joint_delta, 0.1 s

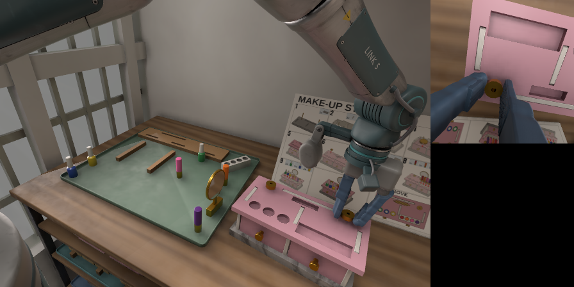R joints 37 61 64 0 55 -30, 588 -426 110, -1 1 -100, 13 99 1, 24. Torso joints 298. Base. Camera 111 -376 483, 75 44 -49, 52 -85 4

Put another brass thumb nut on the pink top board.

R501507484505502811476 B500500500
